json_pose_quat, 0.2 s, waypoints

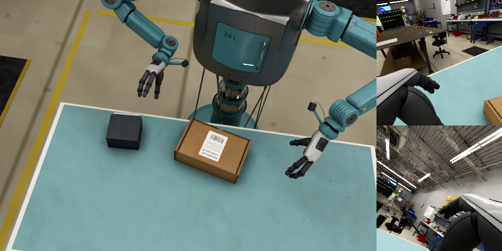R 399 -244 192, 81 12 -57, 58 -17 79, 96, tips 15 -12 123, 22 105 124, 4 106 126. L 461 296 205, 7 -50 -87, -99 -14 0, 96, tips 15 12 123, 21 -104 125, 4 -106 125. Base. Camera 1164 132 1365, -51 -15 -85, -36 93 5
{"right": {"position": [0.399, -0.244, 0.192], "rotation": [0.256, 0.661, 0.590, 0.386], "gripper": 0.096, "thumb": [0.015, -0.012, 0.123], "index": [0.022, 0.105, 0.124], "middle": [0.004, 0.106, 0.126]}, "left": {"position": [0.461, 0.296, 0.205], "rotation": [0.168, 0.730, -0.633, 0.197], "gripper": 0.096, "thumb": [0.015, 0.012, 0.123], "index": [0.021, -0.104, 0.125], "middle": [0.004, -0.106, 0.125]}, "base": [0.000, 0.000, 0.000]}

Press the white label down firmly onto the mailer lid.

{"done": true}
